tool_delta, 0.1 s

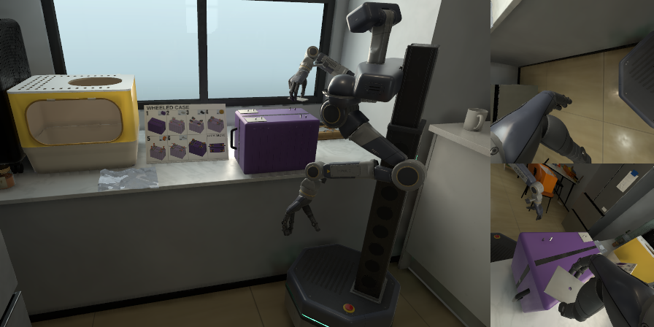R 285 397 1723, -1 100 -1, -65 -1 -76, 55, tips 16 11 124, 23 81 125, 6 82 125, -10 43 56, -22 42 51. L 239 742 1051, 24 86 -45, 79 -44 -43, 96, tips 15 12 123, 21 -106 124, 4 -106 125, -13 -107 122, -28 -104 102. Base. Camera 1392, 1 41 91, 100 -3 0

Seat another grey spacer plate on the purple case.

R533531499499501470485t501515498i499492499m500494499r500499500l500500500 L500500500500500500500 B500500500
